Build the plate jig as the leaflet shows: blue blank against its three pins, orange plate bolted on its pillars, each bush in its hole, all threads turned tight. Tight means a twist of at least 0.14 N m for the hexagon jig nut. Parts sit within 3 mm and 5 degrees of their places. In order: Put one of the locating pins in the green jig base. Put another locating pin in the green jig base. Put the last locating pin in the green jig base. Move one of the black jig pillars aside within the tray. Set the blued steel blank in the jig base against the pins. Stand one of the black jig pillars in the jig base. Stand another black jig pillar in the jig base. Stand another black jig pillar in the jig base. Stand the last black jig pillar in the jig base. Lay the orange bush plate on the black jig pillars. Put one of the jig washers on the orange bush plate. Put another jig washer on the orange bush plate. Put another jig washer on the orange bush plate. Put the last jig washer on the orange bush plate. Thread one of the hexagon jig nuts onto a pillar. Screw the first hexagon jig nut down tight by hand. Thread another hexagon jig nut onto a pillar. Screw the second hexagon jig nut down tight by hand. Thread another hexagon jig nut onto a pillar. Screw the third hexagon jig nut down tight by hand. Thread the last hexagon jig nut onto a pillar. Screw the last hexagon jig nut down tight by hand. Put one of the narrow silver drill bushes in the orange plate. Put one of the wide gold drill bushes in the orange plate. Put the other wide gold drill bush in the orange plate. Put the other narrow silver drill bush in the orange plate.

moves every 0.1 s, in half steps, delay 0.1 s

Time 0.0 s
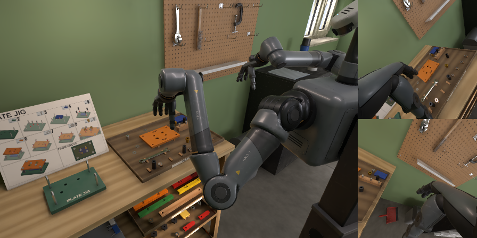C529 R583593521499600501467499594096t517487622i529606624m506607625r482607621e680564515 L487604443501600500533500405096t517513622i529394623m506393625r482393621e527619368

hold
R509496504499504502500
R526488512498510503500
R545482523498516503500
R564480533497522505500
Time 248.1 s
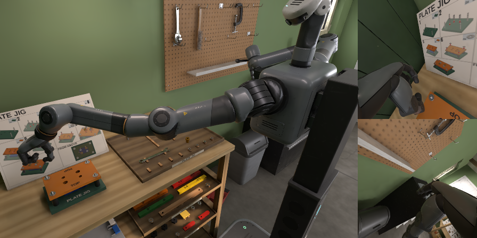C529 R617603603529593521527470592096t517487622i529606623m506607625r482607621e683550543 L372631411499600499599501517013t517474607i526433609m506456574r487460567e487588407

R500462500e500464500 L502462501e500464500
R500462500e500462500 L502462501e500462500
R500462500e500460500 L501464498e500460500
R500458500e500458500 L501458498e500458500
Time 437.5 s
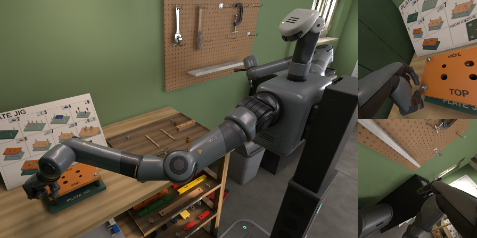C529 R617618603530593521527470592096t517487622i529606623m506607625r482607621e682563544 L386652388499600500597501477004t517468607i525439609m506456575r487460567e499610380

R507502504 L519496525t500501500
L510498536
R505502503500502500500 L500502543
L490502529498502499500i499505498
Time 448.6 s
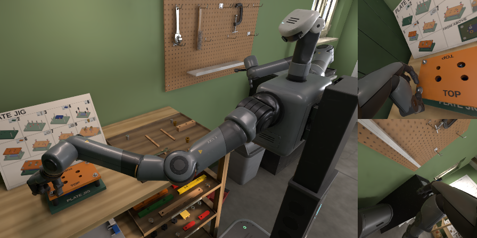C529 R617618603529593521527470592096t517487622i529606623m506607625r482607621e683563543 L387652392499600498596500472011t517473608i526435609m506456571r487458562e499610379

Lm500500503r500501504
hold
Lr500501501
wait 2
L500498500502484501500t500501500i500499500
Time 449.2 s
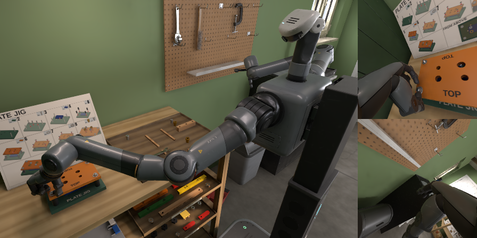C529 R617618603529593521527470592096t517487622i529606623m506607625r482607621e683563543 L387652392499600498596500472011t518473608i526435609m506456575r487460566e499610379

L501496498503470499500
L501498498503464499500
L501500498500462500500
L502502501499462502500e504508501
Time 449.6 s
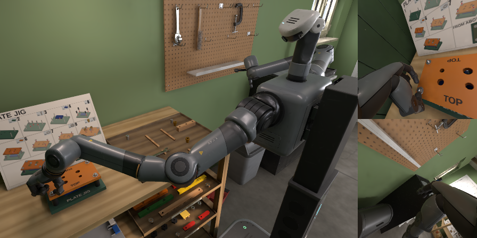C529 R617618603529593521527470592096t517487622i529606623m506607625r482607621e683563543 L387651392500600500599500490012t517473608i526434609m506456575r487460567e500611379

L500500500500462500500
L501500498500464500500
L501500498500464500500
L502500501500464500500
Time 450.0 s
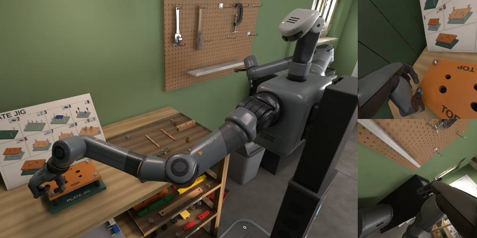C529 R617618603529593521527470592096t517487622i529606623m506607625r482607621e683563543 L387651392499600500598501518012t517473608i526434609m506456575r487460567e500613380

L502500501500462500500
L500500500500462500500
L501500498500464500500
L503502499498464499500
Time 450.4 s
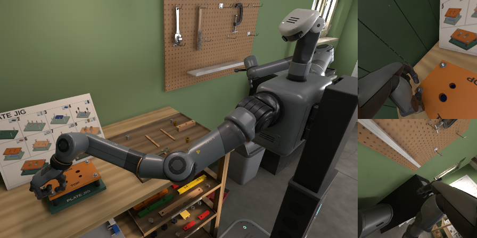C529 R617618603529593521527470592096t517487622i529606623m506607625r482607621e683563543 L387651392499600500590501544012t517473608i526434609m506456575r487460567e499614385

L502502501498462499500
L502500501500462500500
L502500501500464500500
L501500498500470500500
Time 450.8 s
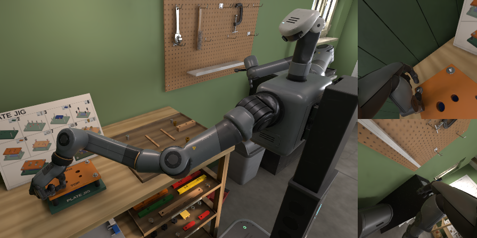C529 R617618603529593521527470592096t517487622i529606623m506607625r482607621e683563543 L388652392499600500574501567012t517473608i526434609m506456575r487460567e496613391

L500500500500478500500
L500502500500486500500
L502500501498492499500
hold
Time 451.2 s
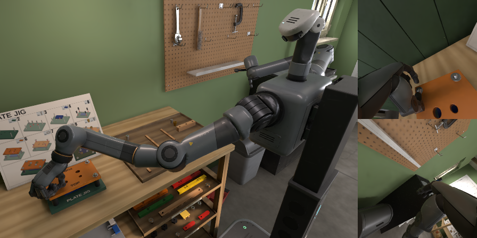C529 R617618603529593521527470592096t517487622i529606623m506607625r482607621e683563543 L388652392499600500561501579012t517473608i526434609m506456575r487460567e493612396

L500500500
hold
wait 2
L500500500t500499499i500502499
L500502500t500496499i500504499m500500498r500500498
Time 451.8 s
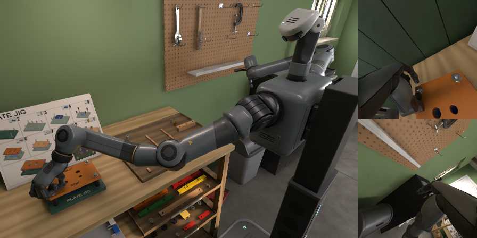C529 R617618603529593521527470592096t517487622i529606623m506607625r482607621e683563543 L388652392499600499560501580012t517473608i526434609m506456575r487460567e493612397

Lt500499500i500501500m500499500r500499500
Lt500497499i500502499m500500499r500500499
Lt500500501i500502501m500500501r500500501
L502500501500502500500t500497501i500504501
Lt500497501i500504501
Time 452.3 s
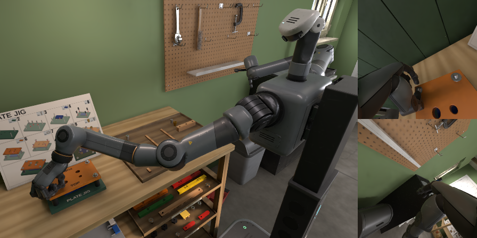C529 R617618603529593521527470592096t517487622i529606623m506607625r482607621e683563543 L388652392499600499560501580007t518470607i525437608m506456574r487460566e493612397

L500500500t500497500i500505500
Lt500497500i500505500
Lt500497500i500505500
Lt500501500i500501500
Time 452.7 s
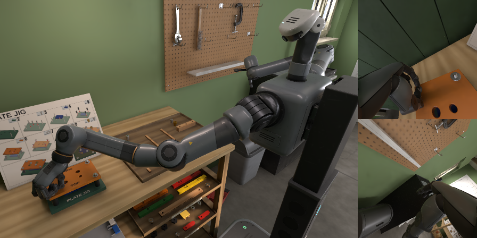C529 R617618603529593521527470592096t517487622i529606623m506607625r482607621e683563543 L388652392499600499561501579002t517468608i525443609m506456575r487460566e493612397

Lt501497498i500504497m500500499r500500499
Lm500500498r500500498
Lt500495498i499505497
Lm500500498r500500498
Li500506497m500500498
Lt501494498m500500498r500499498
Li499507496m500500498
Lt501493497i499508496
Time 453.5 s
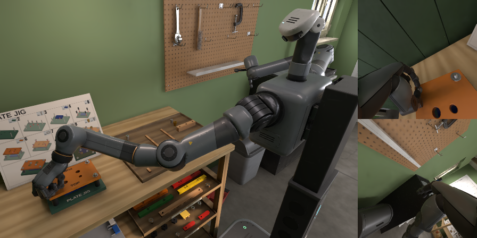C529 R617618603529593521527470592096t517487622i529606623m506607625r482607621e683563543 L388652392499600499561501579001t517467608i525444609m506456570r487459563e493612397

L500500500500502500500
L500500500500516500500t501492497i499509495m500500499r500500499
L500500500500530500500t501491496m500500498r500500498
L500500500500538500500t502490496i499510494
L500500500500540500500
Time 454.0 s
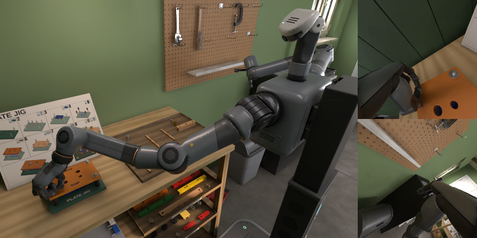C529 R617618603529593521527471592096t517487622i529606623m506607625r482607621e683563543 L388652392500600499570501572000t517467608i525444610m506456569r487459561e495613393

L500500500500540500500t501489495i499511493m500500499r500500499
L498500499500538500500e514498464
L500500500500528500500t501488494i499513492m500500499
L500500500500518500500
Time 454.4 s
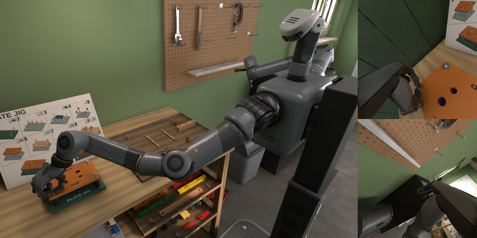C529 R617618603529593521527471592096t517487622i529606623m506607625r482607621e683563543 L387652392500600499587501549002t518468608i525443610m506456567r487459560e498614386

L499500502500514500500t501486493i499514491m500500499r500499499
L499500502500514500500
L500500500500514500500t501485492i499515490m500499498r500499499
L500500500500512500500
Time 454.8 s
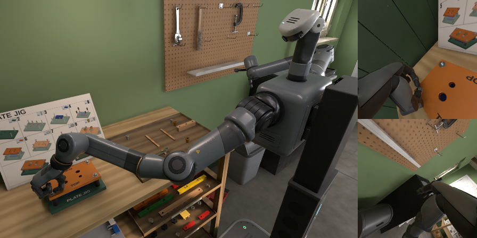C529 R617618603529593521527470592096t517487622i529606623m506607625r482607621e683563543 L387652392500600499592501538002t518468608i525443610m506456566r487458559e499614384

L500500500500512500500t502484492i499516489r500500499
L499500502500514500500t502483491i499517488m500500499
L499500502500514500500
L499500502500514500500
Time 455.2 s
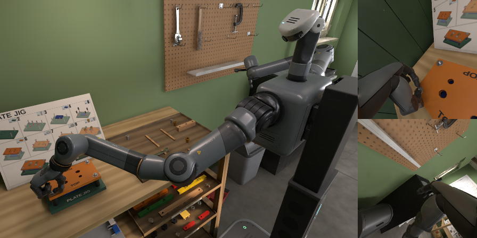C529 R617618603529593521527470592096t517487622i529606623m506607625r482607621e683563543 L387652392500600499595501530002t518468608i525443610m506455565r487458558e499613382

L499500502500514500500t501482491m500500499r500499499
L499500502502516501500
L499500502500524500500
L500500500500534500500
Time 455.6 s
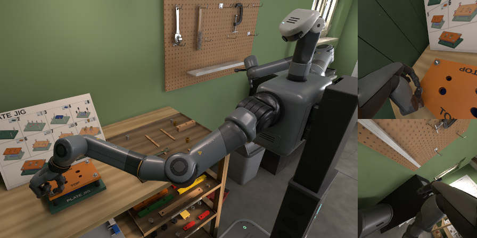C529 R617618603529593521527470592096t517487622i529606623m506607625r482607621e683563543 L387652392499600499598501520002t518468608i525443610m506455564r486457557e500613381

L499500497500538500500
L498500496500538500500
L498500496500538500500
R497500501 L499500494500538500500
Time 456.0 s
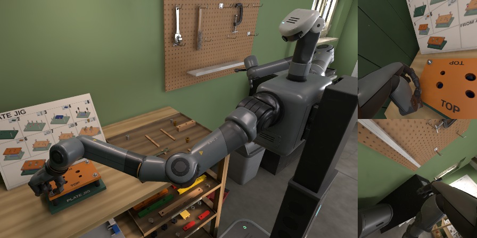C529 R618618603529593521527471592096t517487622i529606623m506607625r482607621e683563543 L387652393500600499600500494001t517468608i525445609m506455563r486457557e500612379

L498500496500530500500
R498498499 L499500497500518500500
L499500497500514500500
L500500500500500500500
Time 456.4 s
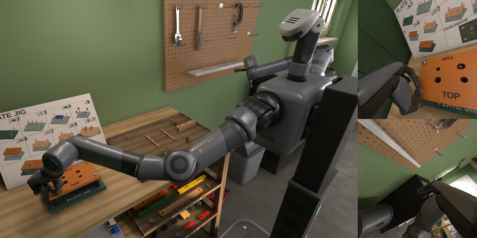C529 R617618603529593521527471592096t517487622i529606623m506607625r482607621e683563544 L387652393499600499596500473001t518467608i525445610m506455563r486457557e499609379

R500500500
hold
L499500497
hold
Lt502483491i499515489r500500499
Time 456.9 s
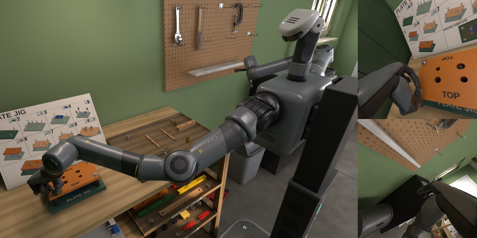C529 R617618603529593521527471592096t517487622i529606623m506607625r482607621e683563544 L387652393499600499596500473001t518467608i525445610m506455563r486457557e499610379

Lt501491496i500508495
Lt500501500i500500501r500500501
Li500499500r500500501
Lt500502500i500498500
Lt500503500i500497500
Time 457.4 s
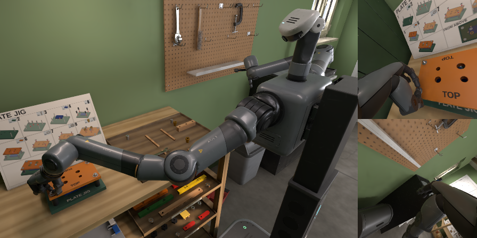C529 R617618603529593521527471592096t517487622i529606623m506607625r482607621e683563544 L387652393499600499596500473002t518468608i525444610m506455563r486457557e499609379

Lt500507501i501491500m500501505r500502504
Lt500504500i501492499m500500506r500501505
Lt500501499m500500506r500501505
Lm500500506r500501505
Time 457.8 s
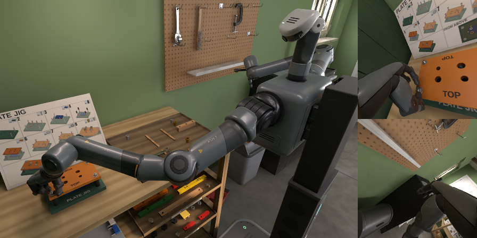C529 R617618603529593521527470592096t517487622i529606623m506607625r482607621e683563544 L387652393499600499596500473011t518473609i525437609m506456568r487458561e499609379

Lm500501505
Lr500501503
Lm500500502
hold
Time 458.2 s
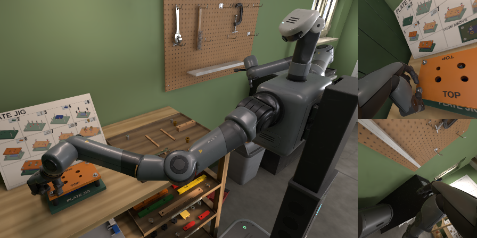C529 R617618603529593521527470592096t517487622i529606623m506607625r482607621e683563544 L387652393499600499596500473011t518472608i526435609m506456575r487460566e499609379

hold
L501498498500490500500t499501500i500499500
L501496498500482500500
L501498498500482500500t500501500
L500498500500486500500
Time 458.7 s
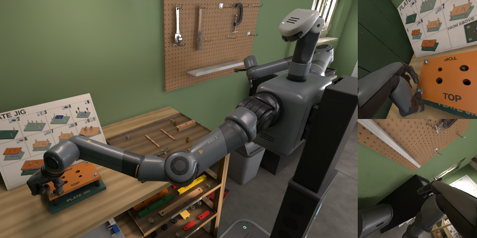C529 R617618603529593521527470592096t517487622i529606623m506607625r482607621e683563544 L387651393499600499598500481012t517473608i526434609m506456575r487460567e500610379

L500500500500490500500
hold
L500500500500498500500
hold
